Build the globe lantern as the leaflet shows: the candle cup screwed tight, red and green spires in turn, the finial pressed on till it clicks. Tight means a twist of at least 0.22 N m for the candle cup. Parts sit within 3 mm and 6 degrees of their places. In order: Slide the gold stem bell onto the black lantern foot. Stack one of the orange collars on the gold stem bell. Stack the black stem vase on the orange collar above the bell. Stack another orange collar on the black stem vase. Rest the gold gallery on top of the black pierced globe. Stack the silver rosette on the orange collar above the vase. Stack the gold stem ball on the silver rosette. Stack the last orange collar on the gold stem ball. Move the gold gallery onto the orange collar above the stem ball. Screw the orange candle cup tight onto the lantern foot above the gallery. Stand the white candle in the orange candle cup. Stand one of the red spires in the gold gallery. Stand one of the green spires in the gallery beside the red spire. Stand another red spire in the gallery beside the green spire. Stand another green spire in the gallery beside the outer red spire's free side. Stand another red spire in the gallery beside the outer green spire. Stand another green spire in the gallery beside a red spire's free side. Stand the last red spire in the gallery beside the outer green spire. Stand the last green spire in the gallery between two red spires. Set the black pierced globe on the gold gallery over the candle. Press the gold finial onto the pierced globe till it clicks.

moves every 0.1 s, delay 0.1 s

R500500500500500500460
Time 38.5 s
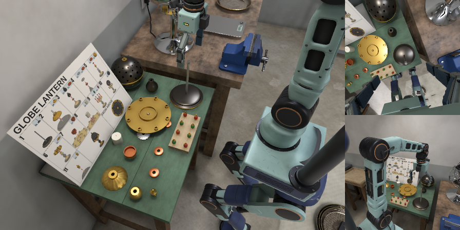C552 R515640426500600500548500588138e581550370

R498496497500500500460
R495489493500500500460
R488493483500500499460
R478507471499501498460
R472517463498502497460
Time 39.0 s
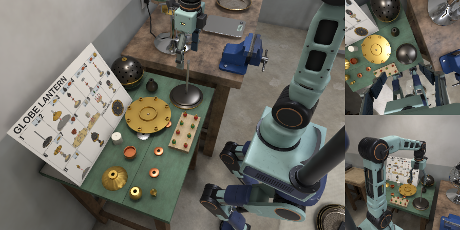C552 R508640416502600500549499587082e580550370

R470520460498502497460
R470520459497502497474
R470521459497502496500
R470522459497502496500
R470521459496502496500
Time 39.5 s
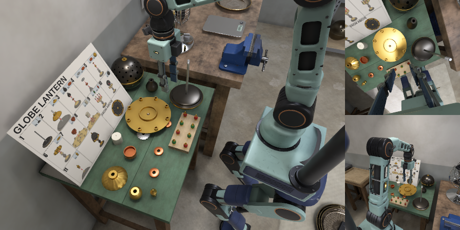C552 R493650396509599495552499585048e566553373

R470520459496503496500
R470520460496503496500
R471520460496503496500
R470520459496503496500
R470520460497503496500
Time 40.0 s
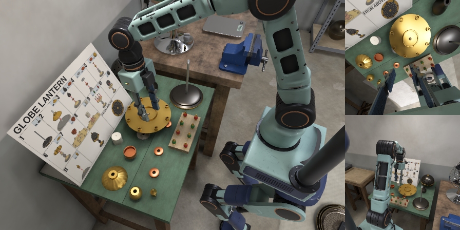C552 R474663371519597487558500582048e545562374

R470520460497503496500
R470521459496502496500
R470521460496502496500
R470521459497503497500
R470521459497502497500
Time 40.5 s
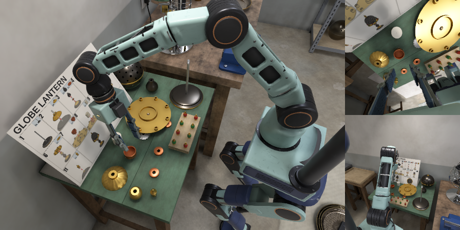C552 R457675349526594480561499579048e524579370

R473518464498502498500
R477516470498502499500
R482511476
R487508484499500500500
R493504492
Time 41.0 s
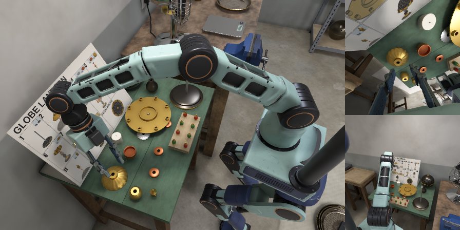C552 R447681336529593478562499578048e512596362

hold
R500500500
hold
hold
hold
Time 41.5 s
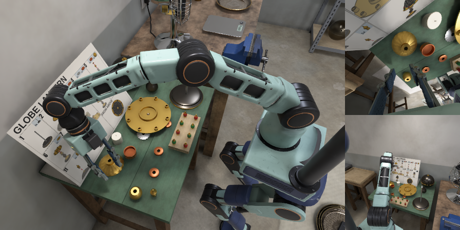C552 R446682335528593478562500578048e511596362

R499492504
R497487508500501500500
R495492512500504500500
R494501515500508500500
R494505514500513500500
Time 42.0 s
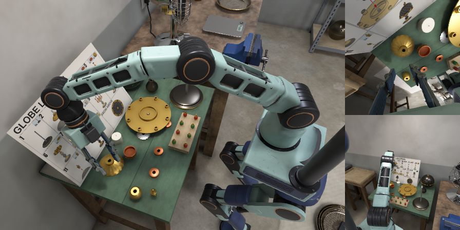C552 R444679341526593475569500572048e512596365

R495504512500516500500
R495504511500517501500
R495504510500516501500
R495505511500511500500
R496504511
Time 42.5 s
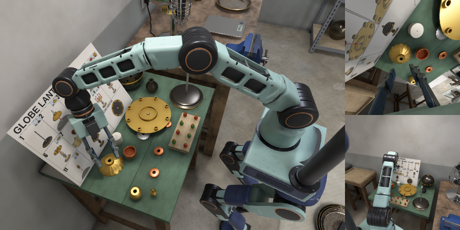C552 R441681347519593469585500552048e514593370

R498503506500501500500
hold
R500500500
hold
R500501500
R500506500
R499512500
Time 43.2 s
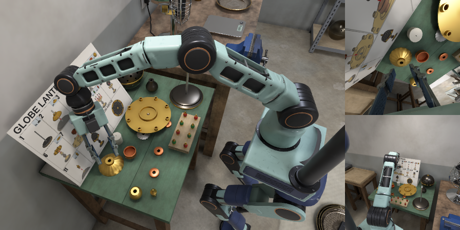C552 R441682348518593469586500552048e513594370

R499516500
R499517500
R500514500500499500500
R500509500
R500505499
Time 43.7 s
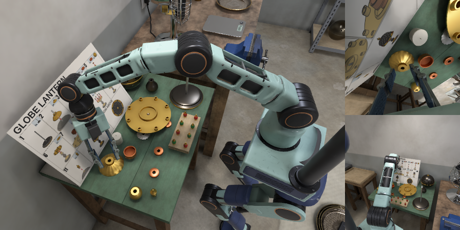C552 R441690348519593469585500552048e511597370

hold
hold
hold
R500500500500500500475
hold
hold
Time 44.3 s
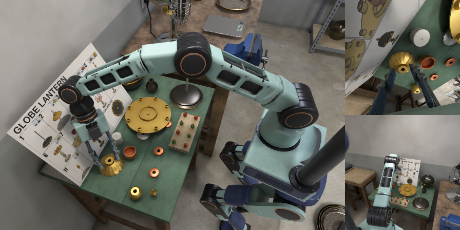C552 R441691348519593469585500552042e511597370

hold
hold
hold
R500495500
R500485500
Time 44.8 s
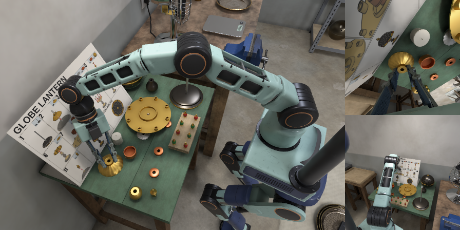C552 R441689348519593469585500552029e511597370

R503472504
R509462511
R517461519
R524464527
R528468533
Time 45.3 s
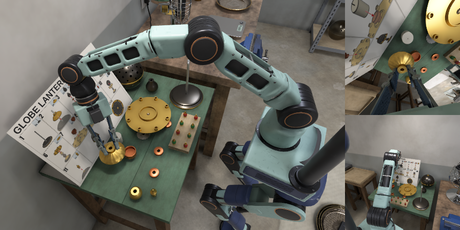C552 R449670358518593469585501552029e521583374

R529472534
R530472535
R530472534
R530473534
R530474536
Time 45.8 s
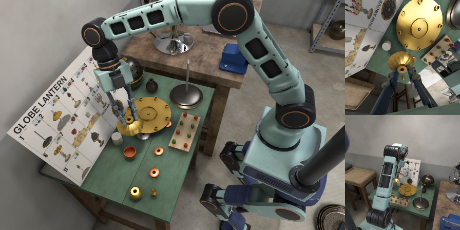C552 R467655376518593469585501552029e536569380

R531476536
R531477536
R531478537
R532480538
R532482538
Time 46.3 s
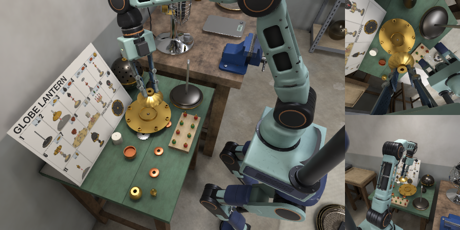C552 R484643397518593469585501552029e550561383

R533483538
R533485539
R534486539
R533487539
R532489539501500500500
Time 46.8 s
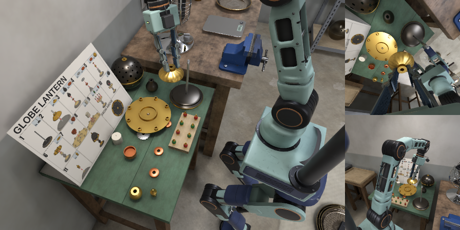C552 R503635418518593469585501552029e559558386

R530491535
R527494530
R519499522
R511504514
R505505506
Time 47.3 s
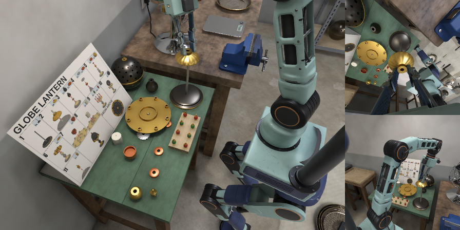C552 R514635430518593470585500552029e563557389

hold
hold
hold
R500504500
R500510501
R500513501
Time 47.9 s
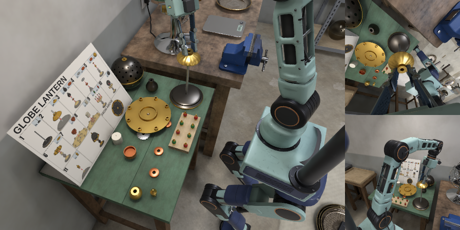C552 R515636430518594470585500552029e563558390

R500514500
R500521499
R500530500
R500536501
R500539500
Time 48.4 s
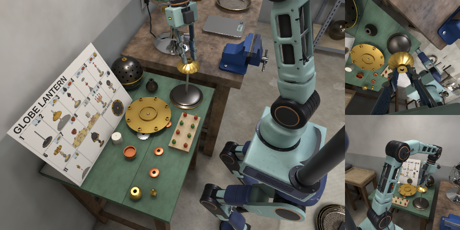C552 R515649431519593470585500552029e561559392

R500540500
R500540500
R500539500
R499539500
R499536500
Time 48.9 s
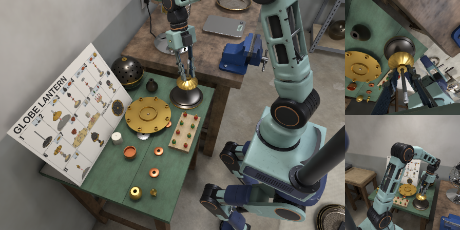C552 R515674431519593470585500552029e555564397

R500531500500500500500
R500522500
R500514500
R500506500
hold
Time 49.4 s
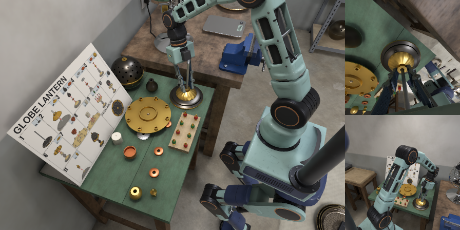C552 R515685431519593469585500552029e551567401

hold
R500501500500500500523
hold
hold
hold
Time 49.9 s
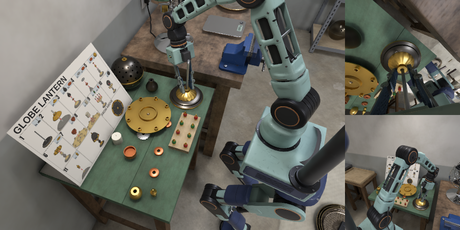C552 R515685431519593469585500552052e551568401

hold
hold
R497497504
R491494512
R481491513
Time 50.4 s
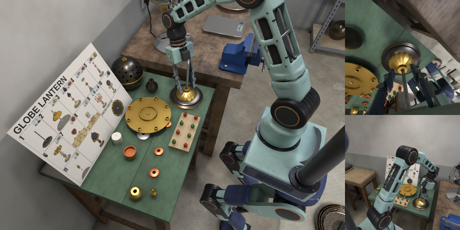C552 R513684433519593470585500552052e550569402

R467488505
R459488490500498500500
R459492473
R462494463500498500500
R463494460500498500500
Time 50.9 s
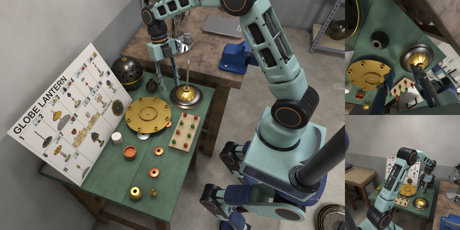C552 R493679425520593470584500554052e542573399

R463494458500498501500e488503488
R467495457500497501500
R471497456500497501500
R474499451500497500500
R482501450500498500500
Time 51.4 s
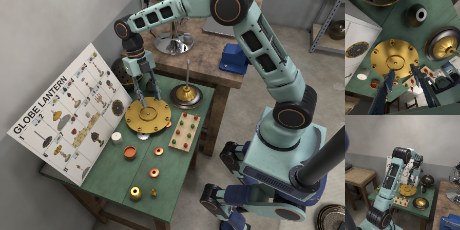C552 R474677401521594472581499559052e534575391

R488503447499498501500
R495506446499497501500
R501508446500497500500
R507509446500497500500
R511510447
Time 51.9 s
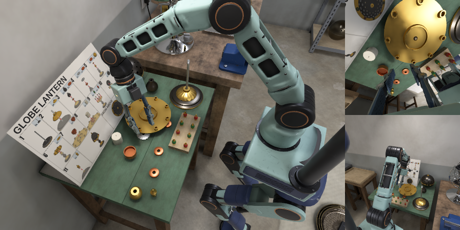C552 R472680371522594473578500563052e533572380

R514511449500498500500
R515511449500498500500
R514511453499498500500
R512509460
R509506469500499500500
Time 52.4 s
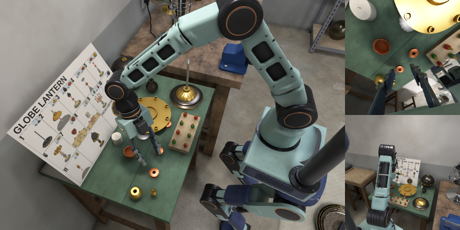C552 R479687343523594473575500566052e534569370

R506504478
R503503488
R501501496499500500500
hold
hold
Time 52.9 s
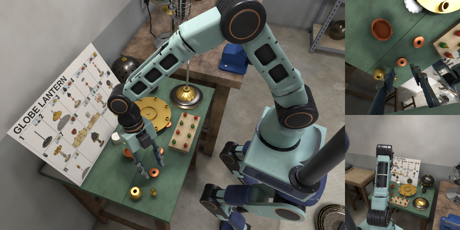C552 R480687338523594473575500566052e534569368

hold
R501506500
R501512501
R500517501
R500517500
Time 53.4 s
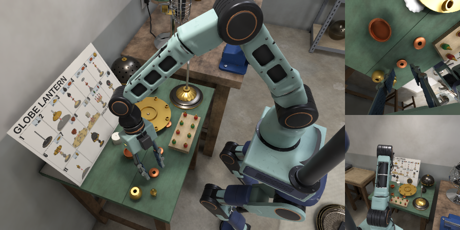C552 R481693339524593473575500566052e532571368

R500514500
R499510500
hold
hold
R500502500500500500490
R500501500500500500490
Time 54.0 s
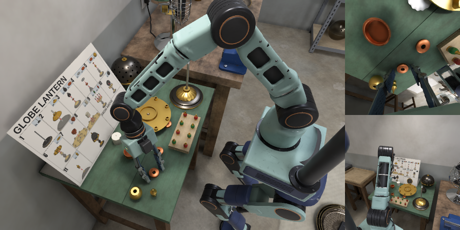C552 R481696339523593473575500566052e530573368

R500501500500500500490
R500502500500500500490
R500502500500500500490
R500502500500500500490
hold
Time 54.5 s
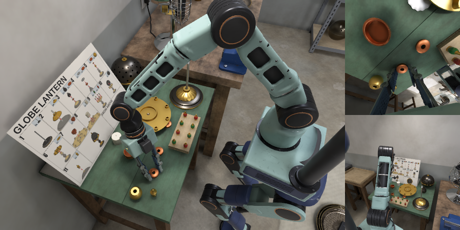C552 R481696339523593473575500566035e530573368

hold
R500500500
R500492501500500500505
R502481504
R506473516
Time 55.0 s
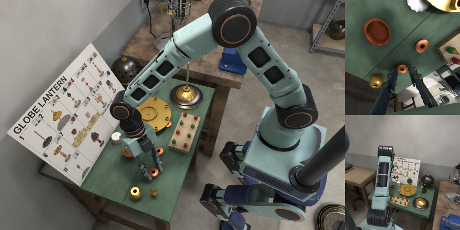C552 R481692339523593473575500566035e532571368

R510471528
R513471536
R513470539
R514470540
R514471539
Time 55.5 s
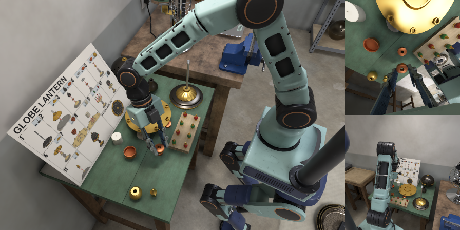C552 R488676358523594473575501566035e546562374

R514471539
R513472540
R513474540
R514475542
R515477542
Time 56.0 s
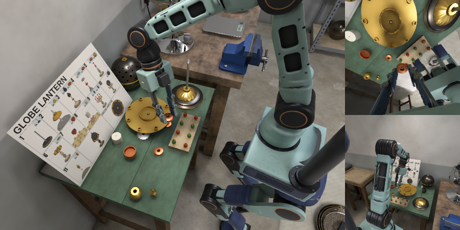C552 R496661381523593473575501566035e556557377

R515477543
R515480543
R515480545
R516482545
R516483545
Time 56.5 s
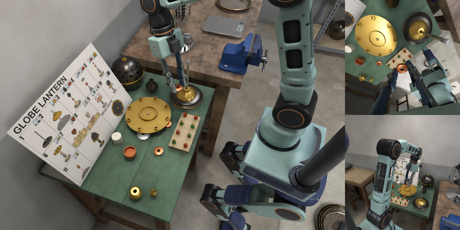C552 R506648408523593473575500566035e561556381

R515485545
R514486543
R513488537
R511490531
R507493521501500500500
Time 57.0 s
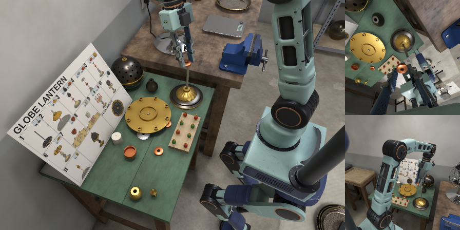C552 R513641428523593473575500566035e561558388

R505496514
hold
R500500502
hold
hold
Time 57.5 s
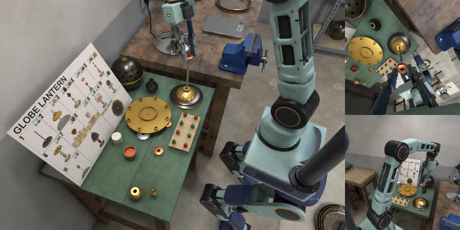C552 R514640430524593473575500566035e561558389

R500505500
R501510501
R500513501
R500514500
R500522500
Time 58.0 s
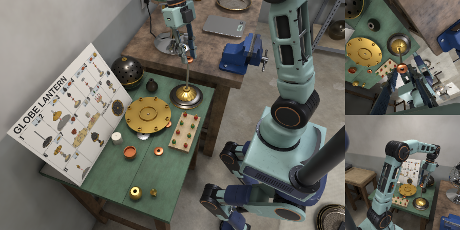C552 R514647431524593473575500566035e560559390

R500531500
R500538500
R500539500
R500540500
R499541500
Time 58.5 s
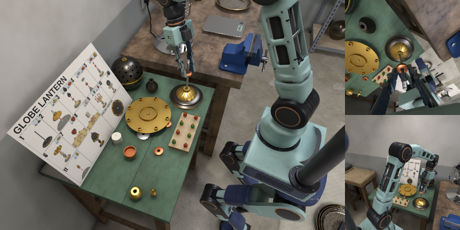C552 R515668431524593473575500566035e555562394

R499537500
R500532500
R500522500
R500514500
R500506501
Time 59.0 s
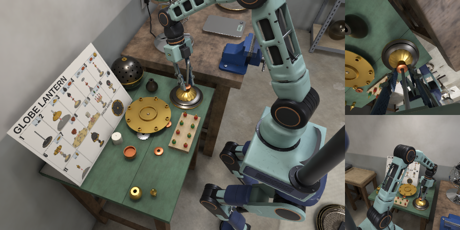C552 R514682431524593473575500566035e550567398

R500502500
hold
hold
R500500500500500500515
R500500500500500500513
hold
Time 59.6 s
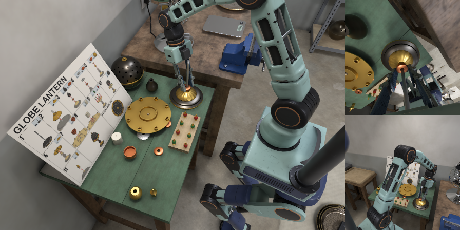C552 R514682431524593474575500566047e550567398

hold
hold
hold
R497499503
R491496509
R482493515501500501500
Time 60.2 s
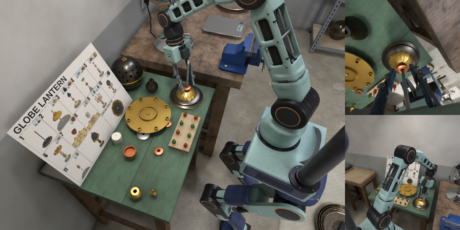C552 R513681432524594474575500566048e549568399

R472491519504500504500
R465491517507500506500
R459493513510500509500
R457494508512500511500
R457494504512500511500
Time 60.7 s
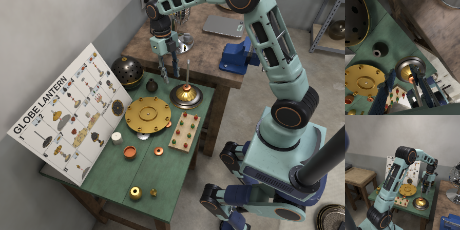C552 R491677441510599490575500566048e546569398

R461495502510500510500
R467497501508500508500
R474498501505500505500
R482498500502500503500
R490499501
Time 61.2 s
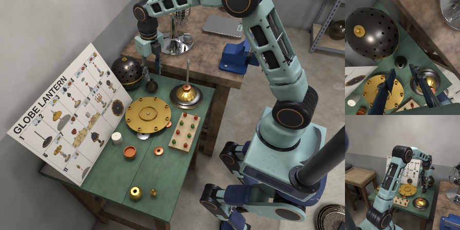C552 R476675442500600500575500566048e542570395

hold
hold
hold
hold
R500506500500500500494
R500512500
